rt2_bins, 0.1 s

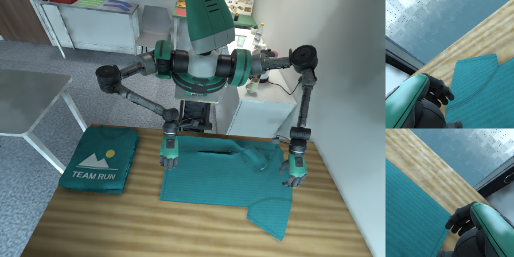R 528 -107 120, -2 -1 -100, 100 8 -2, 37, tips 15 21 125, 21 73 125, 4 73 125, -12 73 122, -28 75 109. L 576 400 122, -1 1 -100, -100 -8 1, 37, tips 15 -21 125, 21 -73 126, 4 -73 126, -13 -74 122, -28 -76 109. Base. Camera 926 -80 829, -64 6 -76, -2 99 10

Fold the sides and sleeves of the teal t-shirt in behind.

0 139 125 129 128 128 126 160 128 128 128 128 128 128 128 128 128 128 128 128 128 128 128 141 127 129 128 128 130 159 128 128 128 128 128 128 128 128 128 128 128 128 128 128 128 128 128 128
